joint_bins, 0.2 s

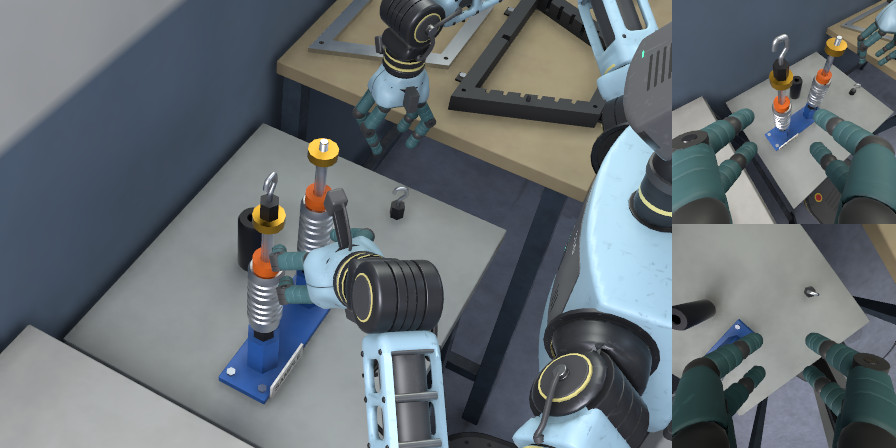R joints 132 55 -123 118 -69 82 16, 412 -217 944, 1 0 -100, -79 -62 -1, 38, tips 19 -27 131, 19 28 131, -19 27 131, -19 -27 131. L joints 45 76 -8 139 -79 74 -76, 400 168 1085, 53 -55 -64, -72 -69 0, 54, tips 19 35 131, 19 -35 131, -19 -35 131, -19 35 131. Torso joints 598. Base. Camera 211 811 1897, 17 -65 -74, -94 -34 8

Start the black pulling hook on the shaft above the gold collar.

118 143 124 137 110 124 63 88 128 128 128 128 128 128 128 128 128 128 128 128 126 129 129 128 128 127 128 123 128 128 128 128 128 128 128 128 128 128 128 128 129 128 128 128
